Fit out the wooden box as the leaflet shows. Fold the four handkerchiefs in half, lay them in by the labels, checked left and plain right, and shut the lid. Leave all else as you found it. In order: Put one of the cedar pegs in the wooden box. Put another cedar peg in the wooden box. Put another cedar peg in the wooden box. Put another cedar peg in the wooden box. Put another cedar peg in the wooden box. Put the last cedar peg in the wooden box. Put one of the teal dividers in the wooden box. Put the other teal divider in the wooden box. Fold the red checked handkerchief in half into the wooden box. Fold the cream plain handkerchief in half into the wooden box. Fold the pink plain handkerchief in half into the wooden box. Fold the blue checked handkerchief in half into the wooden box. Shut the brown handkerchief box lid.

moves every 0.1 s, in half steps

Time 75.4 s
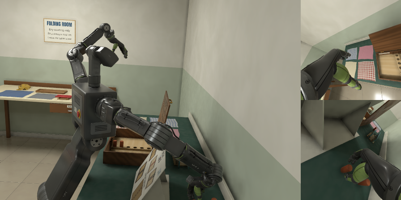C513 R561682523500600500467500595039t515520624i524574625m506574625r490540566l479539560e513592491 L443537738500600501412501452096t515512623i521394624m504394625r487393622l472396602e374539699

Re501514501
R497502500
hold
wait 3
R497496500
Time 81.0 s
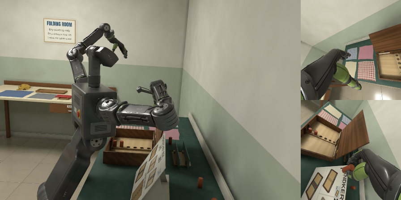C513 R515609598500600499532501595017t515530624i524560625m506564625r490543556l478542551e518574498 L443537739500600501412501452096t515512623i521394624m504394625r487393622l472396602e374539699

R446516592501518501500t501521493i498492498m500487495
R447516590501516501500t501523492i499491497m500486494
R448520589501516501500t501517495i499494498m500489496e544450636
R448526586503518500500t501520493i499493497m499488495e532456641
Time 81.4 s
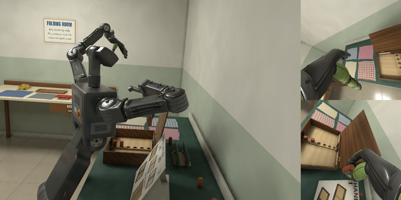C513 R504613618500600499543501590017t515530624i524560625m507564625r490543556l478542551e531563524 L443537739500600501412501452096t515512623i521394624m504394625r487393622l472396602e374539699

R450534585503518500500t501519494m499489495e521470647
R450542582501516501500t501521493m499487495
R450546579500516500500t501519494i499494498m500488495
R448550578501516499500t501521493i498493498m500487495
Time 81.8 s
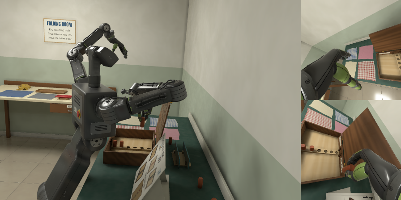C513 R493623636500600499554501584017t515530624i524560625m506564625r490543556l478542551e533560557 L443537739500600501412501452096t515512623i521394624m504394625r487393622l472396602e374539699

R451550578503516500500t501519494i498494498m500488495
R451550578501514501500t501521493i498492498e465520627
R451550578500514500500t501524492i499491497m499486494
R451550578501514499500t501525491i499490497e456550613
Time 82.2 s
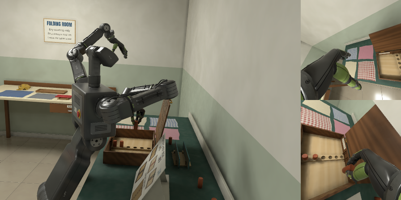C513 R482634654500600499563501578017t515530624i524560625m506564625r490543556l478542551e526564585 L443537739500600501412501452096t515512623i521394624m504394625r487393622l472396602e374539699

R452552576503514500500m499485493e461588599
R459556575501512501500e465614580
R469564570501510501500e462622566
R476572566501506499500e456626549
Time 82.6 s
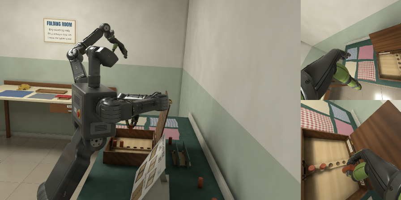C513 R474648670500600500569501572017t515530624i524559625m506564625r490543556l478542551e518586603 L443537739500600501412501452096t515512623i521394624m504394625r487393622l472396602e374539699

R483578561e454622534
R489572553e457606519
R494556538e466578509
R499532521e477548503
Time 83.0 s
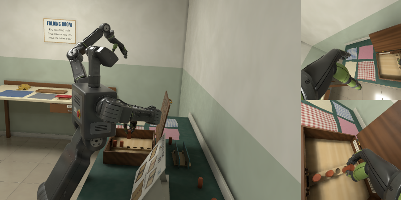C513 R471662681500600499569500572017t515530624i524559625m506564625r490543556l478542551e509608608 L443537739500600501412501452096t515512623i521394624m504394625r487393622l472396602e374539699

R502512507e490518502
Rt501521492i498493497m500487494
Rt501517494i498495498m500489495
hold
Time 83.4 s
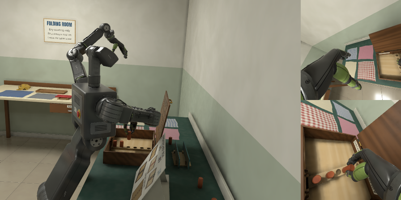C513 R472663682500600500569500572017t515530624i524560625m507564625r490543556l478542551e509610608 L443537739500600501412501452096t515512623i521394624m504394625r487393622l472396602e374539699

hold
hold
R500498494
hold
hold
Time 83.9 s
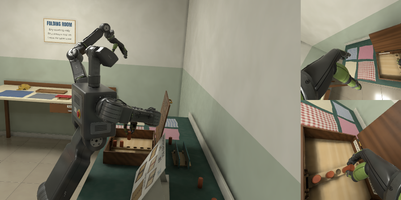C513 R472663681500600500569500572017t515530624i523560625m507564625r490543556l478542551e509610607 L443537739500600501412501452096t515512623i521394624m504394625r487393622l472396602e374539699

hold
R499508499
R499520499e491524497
R496530499e486544492
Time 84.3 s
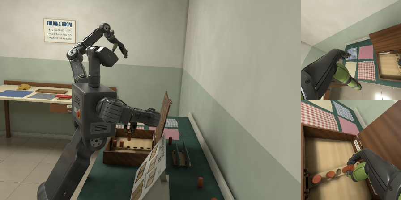C513 R472665681500600500569500572017t515530624i523560625m507564625r490543556l478542551e508612607 L443537739500600501412501452096t515512623i521394624m504394625r487393622l472396602e374539699

R497536500503500500500e483552489
R499538499e481550488
R500536497e481548488
R499528499e483536492
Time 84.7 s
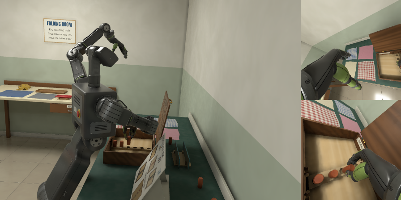C513 R471673682500600501569499572017t515530624i523560625m507564625r490543556l478542551e505623604 L443537739500600501412501452096t515512623i521394624m504394625r487393622l472396602e374539699

R500520497e486526495
R500508497
R500502497
hold
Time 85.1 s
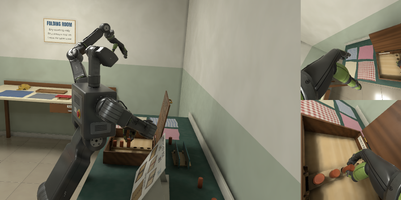C513 R471676682500600501569499572017t515530624i523560625m507564625r490543556l478542551e503626603 L443537739500600501412501452096t515512623i521394624m504394625r487393622l472396602e374539699

hold
hold
R500502497e492510500
R500506497e489516497
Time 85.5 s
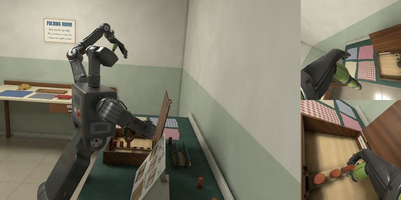C513 R471677682500600501569499572017t515530624i523560625m507564625r490543556l478542551e503627603 L443537739500600501412501452096t515512623i521394624m504394625r487393622l472396602e374539699

R500508497e489518497
R500508497e487518496
R500508497e487518496
R500506497e487516496
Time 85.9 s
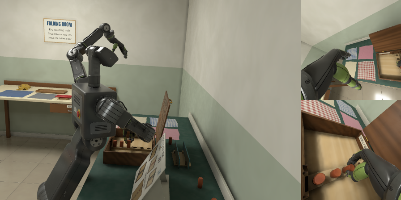C513 R471679682500600501569499572017t515530624i523560625m507564625r490543556l478542551e501631601 L443537739500600501412501452096t515512623i521394624m504394625r487393622l472396602e374539699

R500508497e487516496
R498508496e487516496
R500508497
R500508497
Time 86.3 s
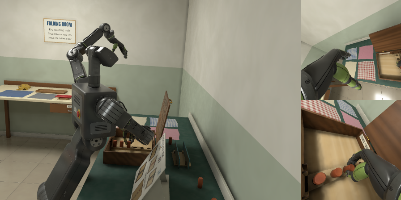C513 R471681682500600501569499572017t515530624i523560625m507564625r490543556l478542551e499634600 L443537739500600501412501452096t515512623i521394624m504394625r487393622l472396602e374539699

R499508499
R500508497t500518495m499488495
Rt501521493i499494498m499487494
R500498497t501524492i499493498m499486494
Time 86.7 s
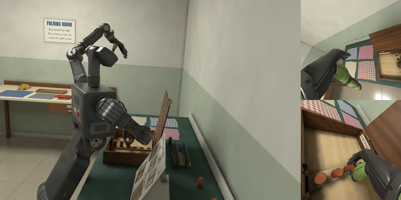C513 R471681682500600501569499572017t515530624i523559625m506564624r490543556l478542551e499635600 L443537739500600501412501452096t515512623i521394624m504394625r487393622l472396602e374539699

hold
hold
hold
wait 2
Rt500512497i499496499m500493497
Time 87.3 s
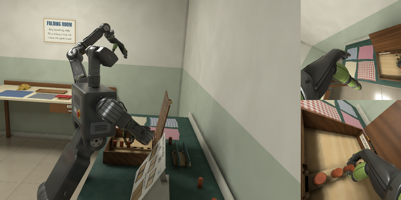C513 R471681682500600501569499572018t515530624i524560625m506564625r490543556l478542551e499635600 L443537739500600501412501452096t515512623i521394624m504394625r487393622l472396602e374539699

Rt500499500i500499500m500499500
Rt500498500i500502500m500502500
Rt500496500i500504500m500504500
Rt500491500i500514500m500511500r500499502l500499501
Rt500490500i500514500m500510500r500498506l501498505
R500496497t500494500i500509500m500505500r500499505l500499503
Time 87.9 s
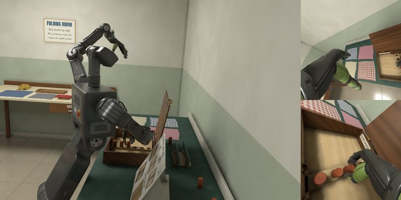C513 R471682682500600501569499572037t515521624i524572625m506574625r490541558l478541552e499635600 L443537739500600501412501452096t515512623i521394624m504394625r487393622l472396602e374539699

Rr500499503l501498505
Rr500500502l500499504
Rt500501500
Rr500500502l500500502
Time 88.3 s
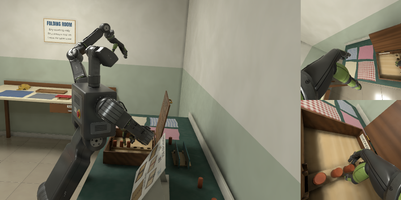C513 R471681682500600501569499572040t515519624i524574625m506574625r490541563l478539558e499635600 L443537739500600501412501452096t515512623i521394624m504394625r487393622l472396602e374539699

Rr500500502
Rr500500502l501500501
Rr500500502
hold
Rr500500502e504486510
Re519460521
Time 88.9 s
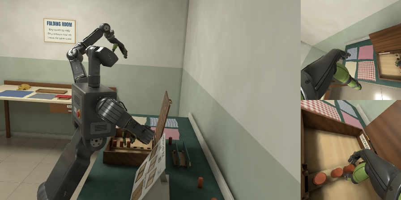C513 R471681682500600501569499572040t515519624i524574625m506574625r490541566l479539559e500634600 L443537739500600501412501452096t515512623i521394624m504394625r487393622l472396602e374539699

Re525438529
Re522430532
Re516428532
R497498497e509426534
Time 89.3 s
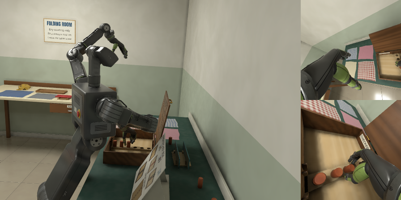C513 R471682682500600501569499572040t515519624i524574625m506574625r490541566l479539559e505619606 L443537739500600501412501452096t515512623i521394624m504394625r487393622l472396602e374539699

Re501426534
Re494426533
Re488424533
R500496497e488444524
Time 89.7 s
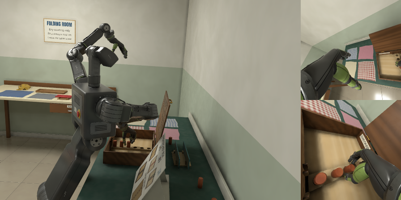C513 R471682682500600501569499572040t515519624i524574625m506574625r490541566l479539559e505603613 L443537739500600501412501452096t515512623i521394624m504394625r487393622l472396602e374539699

hold
hold
hold
hold
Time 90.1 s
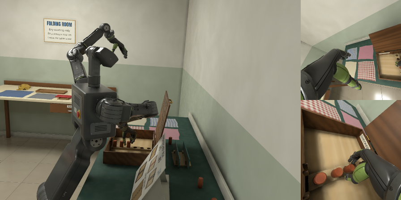C513 R471681682500600501569499572040t515519624i524574625m506574625r490541566l479539559e504600614 L443537739500600501412501452096t515512623i521394624m504394625r487393622l472396602e375539699

R500494497
R499472499e506506494
R498444496e517510485
R501418490e522514480
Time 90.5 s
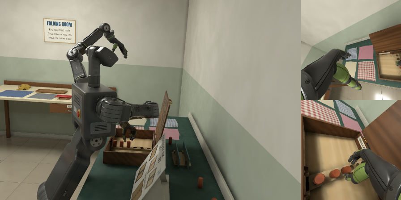C513 R471673682500600501569499572040t515519624i524574625m506574625r490541566l479539559e506601612 L443537739500600501412501452096t515512623i521394624m504394625r487393622l472396602e374538699

R502402483500498500500e525516477
R504394476500494500500e529514472
R506398467499492499500e526506475
R510400460499492499500e529474478
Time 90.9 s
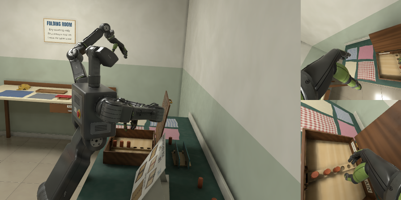C513 R473652676500600501566499575040t515519624i524574625m506574625r490541566l479539559e513603606 L443537739500600501412501452096t515512623i521394624m504394625r487393622l472396602e374539699

R513404454500492500500e536442476
R520416444499492501500e539442468
R527430431497492500500e547432454
R536442421499492499500e551442438
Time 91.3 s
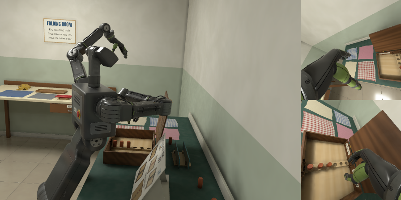C513 R478635664501600500561499579040t515519624i524574625m506574625r490541566l479539559e522590598 L443537739500600501412501452096t515512623i521394624m504394625r487393622l472396602e374539699

R545454413500492500500e552464422
R549456411499492501500e550474412
R547460410499492501500e542478407
R547460410499492499500
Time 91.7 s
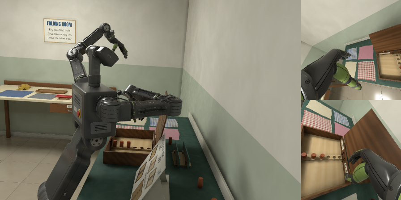C513 R488626645500600501557499582040t515519624i524574625m506574625r490541566l479539559e533584579 L443537739500600501412501452096t515512623i521394624m504394625r487393622l472396602e374539699

R546458411499492499500
R546458411500494500500
R547460410499494501500
R549460411499492501500
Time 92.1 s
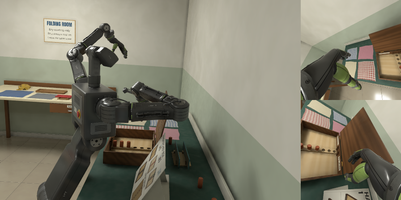C513 R499617626500600500552500585040t515519624i524574625m506574625r490541566l479539559e538582553 L443537739500600501412501452096t515512623i521394624m504394625r487393622l472396602e374539699

R549460411500492500500
R549466408499494499500
R549472408499496499500
R552482408499496501500
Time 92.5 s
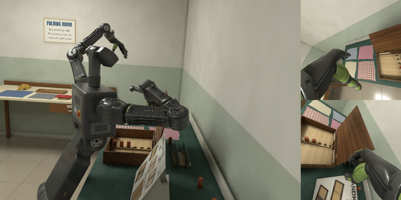C513 R510611607501600500549499587040t515519624i524574625m506574625r490541566l479539559e534583524 L443537739500600501412501452096t515512623i521394624m504394625r487393622l472396602e374539699

R554490408
R556494407500498500500
R554496405
R554496405499498499500
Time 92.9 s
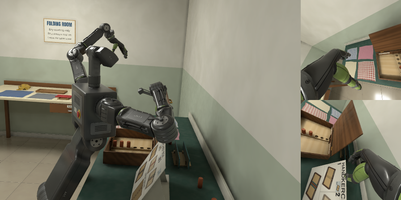C513 R522610588500600500547500588040t515519624i524574625m506574625r490541566l479539559e518586496 L443537739500600501412501452096t515512623i521394624m504394625r487393622l472396602e374539699

R556496407
R556496407500498500500
R556498407500498500500
R560500411
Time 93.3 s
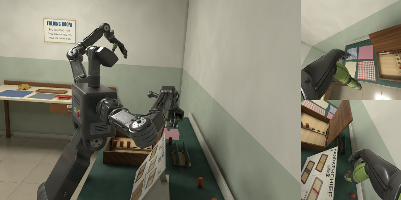C513 R534609568500600501546499589040t515519624i524574625m506574625r490541566l479539559e498585480 L443537738500600501412501452096t515512623i521394624m504394625r487393622l472396602e374539699

R564504415499498499500
R570510423499496499500
R576516429
R580520433500496500500
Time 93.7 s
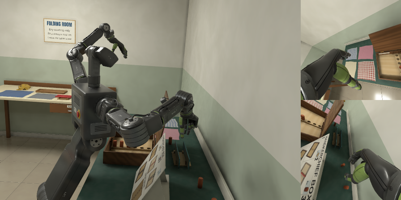C513 R550612551500600501545499590040t515519624i524574625m506574625r490541566l479539559e491584476 L443536738500600501412501452096t515512623i521394624m504394625r487393622l472396602e374539699

R582520434
R582520434499496499500
R582520434
R582520437499498499500
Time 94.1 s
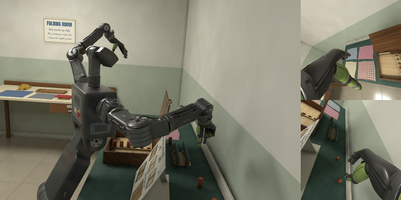C513 R568617537500600501542499591040t515519624i524574625m506574625r490541566l479539559e495585478 L443536738500600501412501452096t515512623i521394624m504394625r487393622l472396602e374539699

R578520439499498499500
R562516449499498499500
R542510465
R519502483
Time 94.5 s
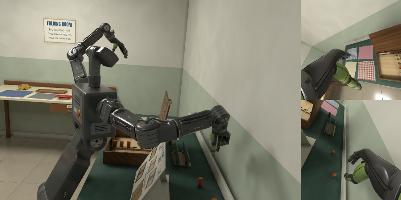C513 R580620527500600501541500591040t515519624i524574625m506574625r490541566l479539559e502587483 L443536738500600501412501452096t515512623i521394624m504394625r487393622l472396602e374539699

R504498496
hold
hold
hold
hold
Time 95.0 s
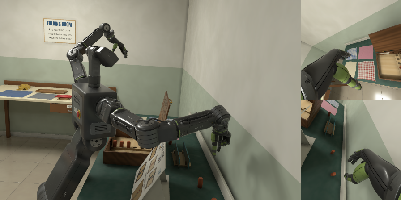C513 R580620527500600500541500591040t515519624i524574625m506574625r490541566l479539559e503587483 L443536738500600501412501452096t515512623i521394624m504394625r487393622l472396602e374539699

R499498501
hold
hold
R499496501
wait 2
R499500501500498500500
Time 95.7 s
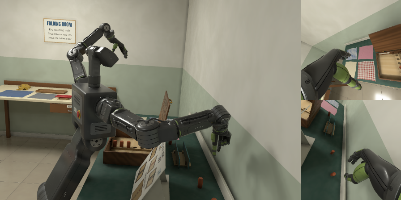C513 R580620528500600500541500591040t515519624i524574625m506574625r490541566l479539559e503587483 L443536738500600501412501452096t515512623i521394624m504394625r487393622l472396602e374539699

R500506503501498501500
R502518507501498501500
R505532513504496501500
R508544518506496503500
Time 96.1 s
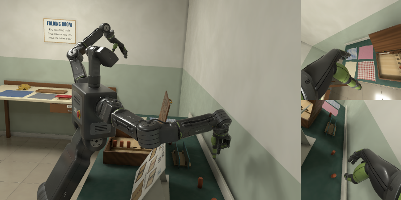C513 R581626530499600502539498592040t515519624i524574625m506574625r490541566l479539559e504588484 L443536738500600501412501452096t515512623i521394624m504394625r487393622l472396602e374539699

R509554520506496503500e512500508
R509564520506496503500e514502508
R510570518506496500500e514502511
R509580514503498500500e516504510
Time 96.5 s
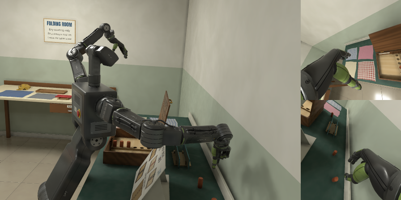C513 R583640534497600506536495593040t515519624i524574625m506574625r490541566l479539559e507589486 L443537738500600501412501452096t515512623i521394624m504394625r487393622l472396602e374539699

R507576507e514502508
R506576500500502500500e514502508
R505572491499504499500e516504510
R505566486494504497500e513500507
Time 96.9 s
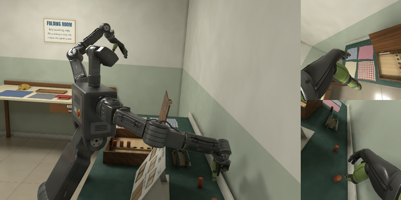C513 R585657533498600505538496592040t515519624i524574625m506574625r490541566l479539559e510589488 L443537738500600501412501452096t515512623i521394624m504394625r487393622l472396602e374539699

R502558483494504497500e510498507
R501546482494504497500e509498505
R500536483494504497500e506498503
R500524486494502497500e504498501
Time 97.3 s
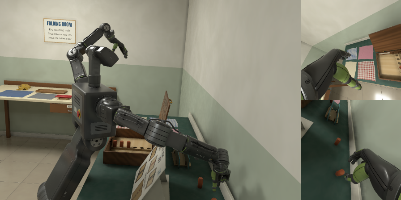C513 R586667529500600501540499591040t515519624i524574625m506574625r490541566l479539559e512589490 L443537738500600501412501452096t515512623i521394624m504394625r487393622l472396602e374539699

R500512492
hold
hold
R497510500
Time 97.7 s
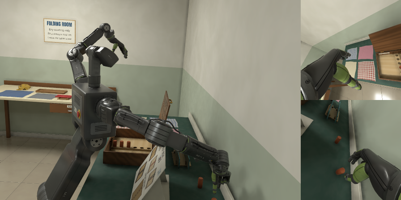C513 R586668529500600500540500592040t515519624i524574625m506574625r490541566l479539559e513589490 L443536738500600501412501452096t515512623i521394624m504394625r487393622l472396602e374539699

R496524499
R497536497
R499542499e509522511
R499546499e509526511
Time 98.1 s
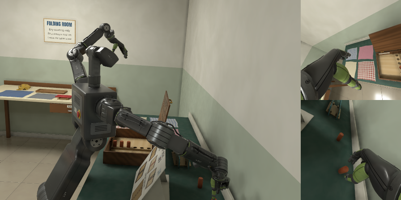C513 R586677528500600500540500592040t515519624i524574625m506574625r490541566l479539559e515592492 L443537738500600501412501452096t515512623i521394624m504394625r487393622l472396602e374539699

R497546497
R497534497
R497524497
hold
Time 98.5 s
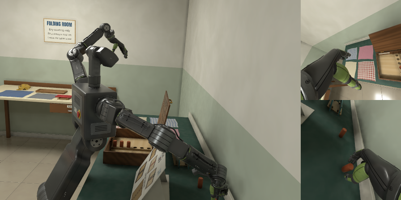C513 R585684528500600500540500592040t515519624i524574625m506574625r490541566l479539559e516596495 L443536738500600501412501452096t515512623i521394624m504394625r487393622l472396602e374539699

hold
R497498500
hold
Rt500505500i500495500m500496500
hold
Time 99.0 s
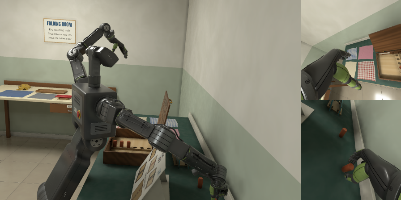C513 R585684528500600500540500592035t515522624i524572625m506572625r490541566l479539559e517596495 L443537738500600501412501452096t515512623i521394624m504394625r487393622l472396602e374539699

Ri500495500m500496500
Rt500504500i500495500m500496500
Rt500504500i500495500m500496500
Rt500504500i500495500m500496500
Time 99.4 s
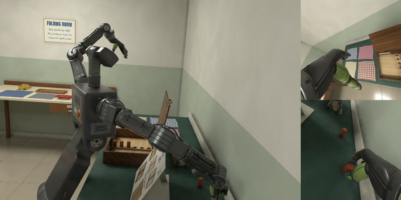C513 R585684528500600500540500592025t515527624i524566625m506567625r490541566l479539559e517596495 L443537738500600501412501452096t515512623i521394624m504394625r487393622l472396602e374539699

Rt500504500i500495500m500496500
Rt500504500i500495500m500496500
Rt500499500i499500500m500496500
Rt500505498i499497499m500499499r500500499
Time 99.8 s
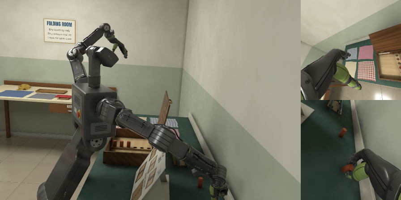C513 R585684528500600500540500592022t515527625i524563626m506564625r490541566l479539559e517596495 L443537738500600501412501452096t515512623i521394624m504394625r487393622l472396602e374539699

R499498499t501516495i499493497m500495497r500500497l500500498
Rt502524492i499489496m500492496
Rt501518495i499491497m500493497r500500497l501500497
Rr500500497
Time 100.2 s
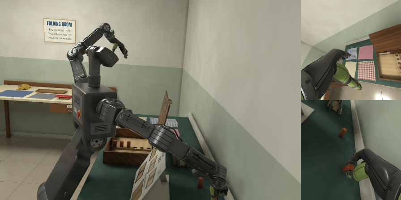C513 R585684528500600500540500592019t515530624i524562625m506564624r490541563l479539557e517596495 L443537738500600501412501452096t515512623i521394624m504394625r487393622l472396602e374539699

Rt501516495l501501498
Rr500500497l500500498
hold
R497492500r499500497l500500498
R497470500
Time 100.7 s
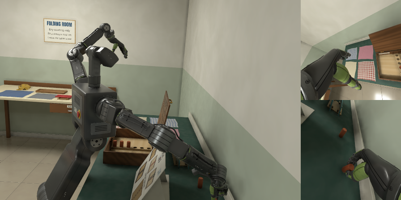C513 R585683528500600500540500592019t515530624i524562625m506564624r490540559l479540554e516596495 L443537738500600501412501452096t515512623i521394624m504394625r487393622l472396602e374539699

R499442499t502516495r500501497l500501498
R497414500
R494398500
R490390502r499501499l500501499
